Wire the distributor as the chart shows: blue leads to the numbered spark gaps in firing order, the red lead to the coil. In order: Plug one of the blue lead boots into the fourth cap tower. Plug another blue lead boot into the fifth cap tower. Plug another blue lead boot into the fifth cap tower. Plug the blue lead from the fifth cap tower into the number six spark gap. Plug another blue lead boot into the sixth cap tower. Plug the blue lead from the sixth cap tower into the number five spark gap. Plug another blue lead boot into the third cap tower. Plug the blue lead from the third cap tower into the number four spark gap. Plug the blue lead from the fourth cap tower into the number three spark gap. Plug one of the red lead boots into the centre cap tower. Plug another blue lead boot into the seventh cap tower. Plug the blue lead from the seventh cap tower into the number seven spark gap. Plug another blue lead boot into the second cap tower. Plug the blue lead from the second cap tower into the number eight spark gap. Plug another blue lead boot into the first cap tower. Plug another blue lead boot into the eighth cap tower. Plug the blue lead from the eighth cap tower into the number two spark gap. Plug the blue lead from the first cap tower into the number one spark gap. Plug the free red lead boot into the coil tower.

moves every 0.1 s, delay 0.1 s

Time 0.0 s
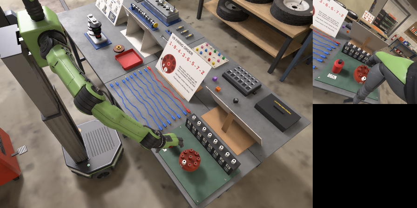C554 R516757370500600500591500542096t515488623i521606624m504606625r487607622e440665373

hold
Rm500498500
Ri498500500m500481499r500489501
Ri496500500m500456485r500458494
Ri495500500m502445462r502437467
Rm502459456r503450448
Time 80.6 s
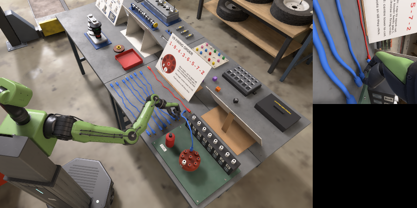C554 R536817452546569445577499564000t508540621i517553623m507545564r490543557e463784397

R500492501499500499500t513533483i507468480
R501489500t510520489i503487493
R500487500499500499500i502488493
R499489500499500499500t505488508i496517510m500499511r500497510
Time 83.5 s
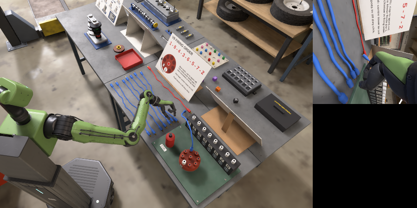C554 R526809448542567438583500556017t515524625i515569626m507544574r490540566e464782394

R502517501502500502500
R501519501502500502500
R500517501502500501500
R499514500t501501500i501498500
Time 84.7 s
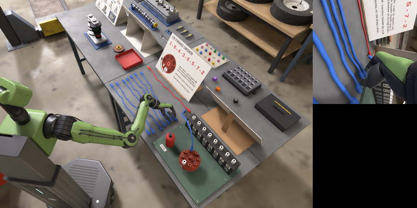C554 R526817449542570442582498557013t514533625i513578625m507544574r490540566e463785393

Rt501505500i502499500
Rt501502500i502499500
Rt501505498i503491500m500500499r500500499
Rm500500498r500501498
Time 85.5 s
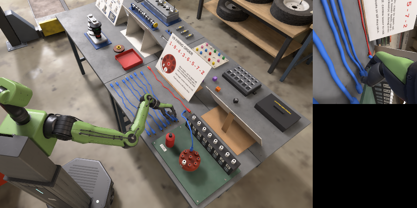C554 R526817449542570442582498557006t516540623i514579625m507544572r490541564e463785393

hold
hold
hold
hold
hold
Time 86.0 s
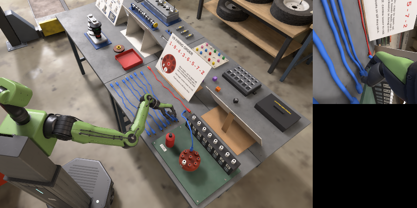C554 R526817449542570442582498557006t515540622i513579625m507544571r490541563e463785393

hold
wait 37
R500506498
R500501499499500501500
R500495500499500500500
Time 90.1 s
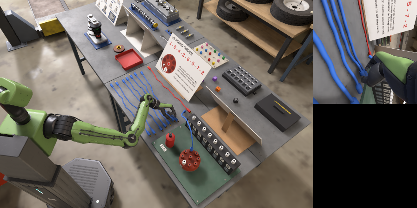C554 R526817449542570442582498557006t515540622i513578625m507544571r490541563e463785393

R500491500t500501500i502493500
R500489500499500499500t500503499i501493499m500500499r500500499
R500487500499500499500t501505499i501494499
R500487500498500499500t500502499i500494499m500500498r500500499
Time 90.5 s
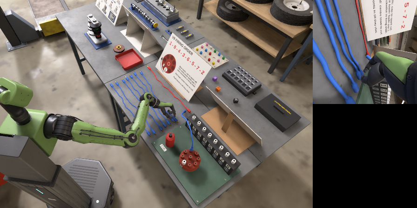C554 R526813449543569441582498557000t516542622i516569625m507544571r490541563e463784393

R500488500t499489503i499497501m499500504r500500503
R500489500t499488503i499495501m499500502
R499491500499500500500t500489502i500498501m500500502
R499493500499500500500t500492500i500501500m500500502
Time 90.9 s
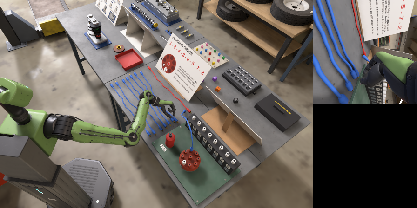C554 R526809449543567440582498557005t515534624i515564625m506544573r490541565e464782394

Rt500492500i500505500m500500502
hold
hold
hold
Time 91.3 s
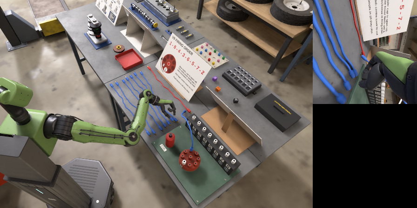C554 R526807449543567439582499557016t515525624i515568625m506544574r490541566e464782394

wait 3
R503500497505501496500t500504499i500497499
R507500493509502491500t502517496i502484496m500500498r500500499
R510501489513502488500t500505499i500496499m500500499r500499500
R511501489516501487500t501516495i502485495m500500498r500500499
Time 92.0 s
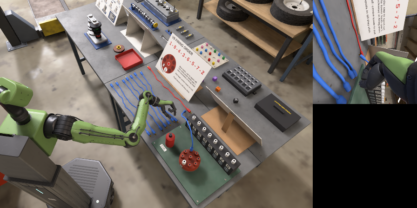C554 R527808448546568443583490555008t515531623i516563624m506544574r490541565e465780391

R511502489517500487500t499493502i498507502m500500501r500500501
R511502490515498489500t501506499i501494499m500500499r500500499
R512504494512495492500t499490503i498510503m500500502r500500501
R511506498509493495500m500500501
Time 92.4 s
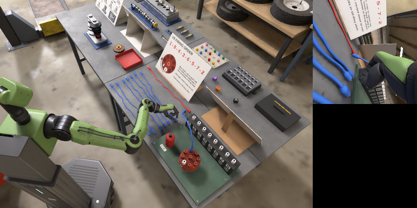C554 R533808444559569458578464550001t515536622i516559624m506544573r490540565e470770379

R507509500503493499500
R502511501498494501500
R500511501497495502500
R500509501497496502500
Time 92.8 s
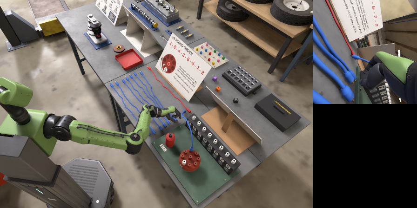C554 R536812444565569468572458555009t515530624i515564625m506544574r490540566e472762377

R500507501497497502500
R499506501497497501500
R499506500497497501500
R500505501498497501500
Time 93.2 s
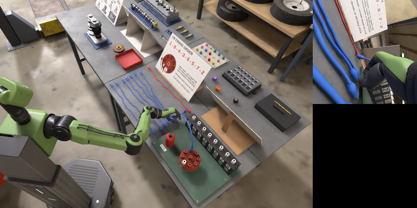C554 R536815444565569469570463561010t515529624i515564625m506544574r490540566e471764376

R502503502498498501500
R504501504498498501500
R506501507497498501500
R508500508497497501500
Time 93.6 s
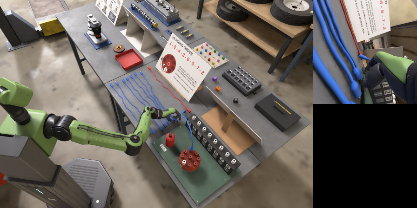C554 R537817445565569469568466565010t515529624i515564625m506544574r490540566e470767377

R508500509497497501500
R508500510497496501500
R507500510498497501500
R506500509498497501500
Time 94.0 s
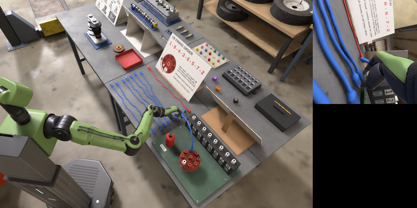C554 R540817449565569468566470569010t514529624i515564625m506544574r490540566e469773380

R505500507498498501500t501500500
R504500506498498501500
hold
hold
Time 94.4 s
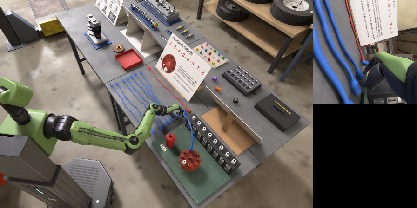C554 R542817452565569468564473572010t515529624i515564625m506544574r490540566e467776382

hold
hold
hold
hold
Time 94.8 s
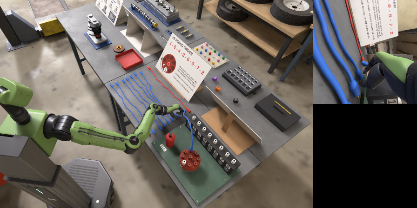C554 R542817452565569468564473572010t515529624i515564625m506544574r490540566e468776382

hold
hold
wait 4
R497485499497501497500
R492471499494503495500
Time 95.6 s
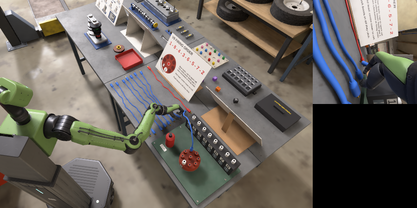C554 R542817452565569468564473572010t515529624i515564625m506544574r490540566e468776382

R483464506488504498500
R477468511483505503500
R482481512482503508500
R492496508485501510500t500498500i500502500
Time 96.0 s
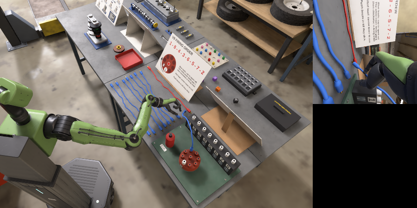C554 R535803454563561452568486572010t515529624i515564625m506544574r490540566e468776387

R501513500491500507500
R506521494
R505517494
hold
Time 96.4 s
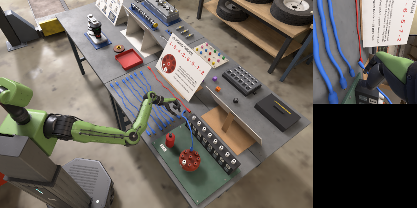C554 R536808454558561445569500573013t515527624i515566625m506544574r490540566e465781394

hold
hold
R500500500
hold
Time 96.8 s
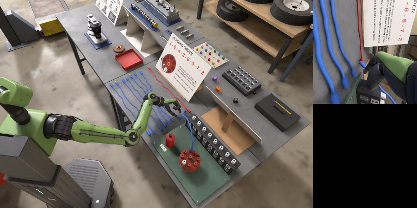C554 R536809454558561446568500573013t515527624i515566625m506544574r490540566e465781394

hold
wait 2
R501505501500499501500t500503500i500498500
R502511502501499501500t501513497i501488497m500500498r500500498
R502514502501499501500t501506499i501496499m500500499r500499500
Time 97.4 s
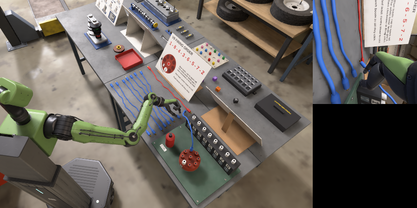C554 R536810454558561446568500573011t515528624i515565625m506544574r490540566e465782394

R501514501501499501500t501514496i502487496m500500498r500500498
R501511501501498501500t499493502i499507502m500500501r500500501
R501509501t499492502
R501507501
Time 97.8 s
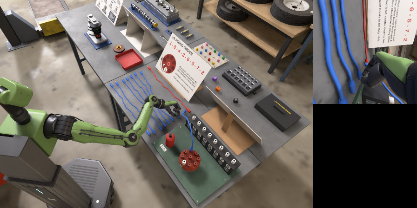C554 R537815454558563448566500575001t515535623i516559624m506544573r490540565e464783394

R500506501501499501500
R500505501
R500505501t500501500i500499500
R500503500t500501500
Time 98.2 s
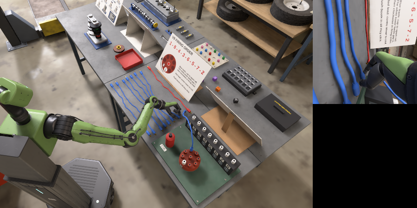C554 R537818455558564449566500575010t515529624i515565625m506544574r490540566e463784394

hold
R499500499t500504500i500497500
Rt500504500i500496500
Rt500504500i500495500
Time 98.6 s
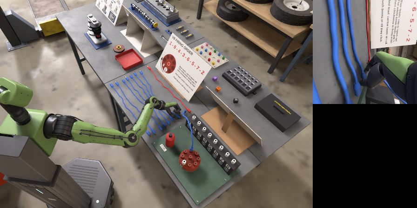C554 R537819455558564449566500575007t515531624i515563625m506544574r490540566e463785394

Rt501500500i500499500
Rt502515495i503485495m500500499r500500499
Rt504531487i506471486m500500497r500500497
Rt505540478i508462477
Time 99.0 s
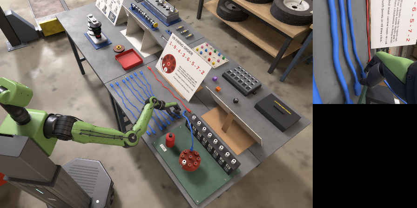C554 R537819455558564449566500575003t515534624i516560625m506544573r490540565e463785393

Rm500500497r500500497
Rt505539479i508462478m500500497r500500497
Ri508462477m500500497
Rm500500497r500500497
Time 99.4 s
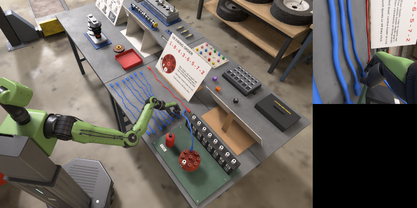C554 R537819454558564449566500575002t515535624i516560625m507544569r490540561e463785393

R500498501
R499486502500499498500m500500497r500501497
R499474506501499496500
R498466515510496493500m500500497r500501498
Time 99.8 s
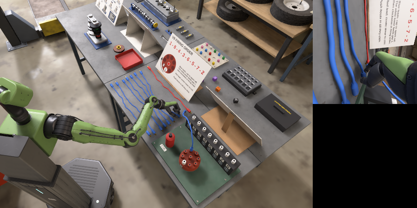C554 R537814456560563450565498576002t515535624i516560625m507544566r490541558e464783393

R498465523520492491500
R503469524526490491500
R509474521527489494500m500501498r500501499
R513478518527488498500
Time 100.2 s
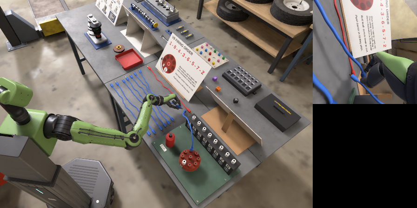C554 R538802465571566475555470578002t515535624i516560625m507544564r490542557e467777388

R514480515526486502500
R513482512524485507500
R511482513520484511500
R509482514516484516500
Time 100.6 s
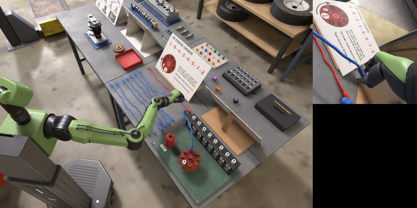C554 R544794472569571514542445572002t515535624i516560625m507545562r490542556e473759381

R506482514513484519500
R501480514508484523500
R496478512504485526500
R489475513499488528500
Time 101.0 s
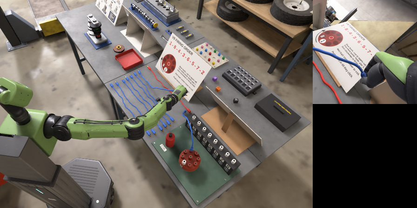C554 R544787479540583539541446573002t515535624i516560625m507545562r490542556e475739385

R483475512495490529500
R476473513491492529500
R471472512487493527500
R469472510484493522500
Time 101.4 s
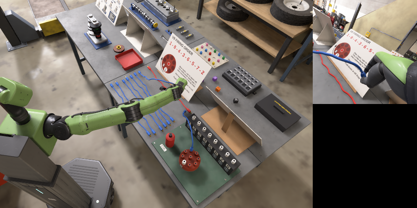C554 R535776483499594534548471583002t514535624i516560625m507545562r490542556e472723399

R469475505482492516500
R477481496485491510500
R486488489488492505500
R494494490494495502500
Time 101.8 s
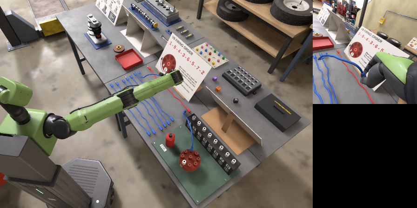C554 R523767482477597508540502592002t514535624i516560625m507545562r490542556e467719416

hold
hold
R499500499
R500500499500500500500
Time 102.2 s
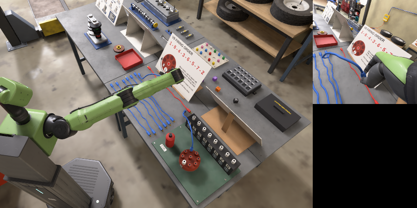C554 R523766481476597506538504592002t514535624i516560625m507545562r490542556e466719417

Rt507538479r500501500
B502500497
B506500488
B511500475
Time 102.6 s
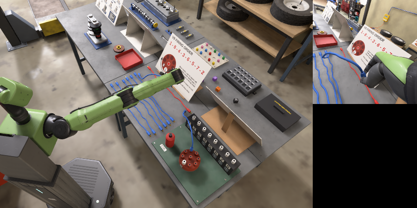C554 R524766481476597506539504592002t515535624i516560625m507545562r490543556e467719416

B517499462
R501500499 B523499451
R501500498 B528499442
B532498434
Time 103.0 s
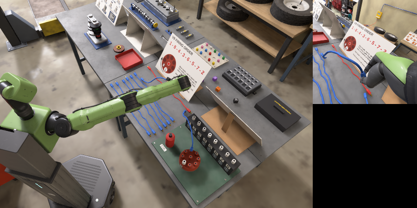C554 R538766464478597509551504586002t515535624i516560625m507545562r490543556e473719408

B535498426
B537497422
R500500499 B539497420
R500500499 B539497420
